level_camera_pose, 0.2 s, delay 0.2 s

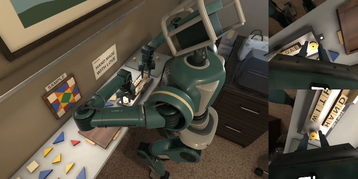R 75 760 839, -1 100 0, -99 -1 -14, 35. L -57 759 610, -1 100 0, -94 -1 -33, 34. Base. Camera 802, -1 73 68, 100 1 0
R519690460499600500401499486035 L486690403499600500406499467034 B500500500

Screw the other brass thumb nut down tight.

R519690460499600500452500412035 L486690403499600500468499405034
